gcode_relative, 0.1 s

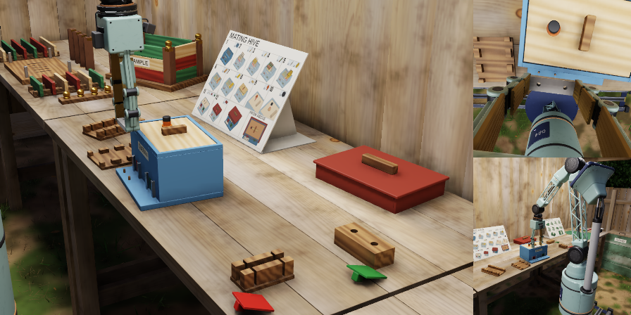R 396 -243 173, -1 -2 -100, -66 -75 2, 83. Base. Camera -807 -1092 634, 84 39 -37, 42 -91 0

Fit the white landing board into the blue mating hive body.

G91 G1 X0.5 Y0.9 Z0.0 A0.0 B0.0 C0.0 S77.2
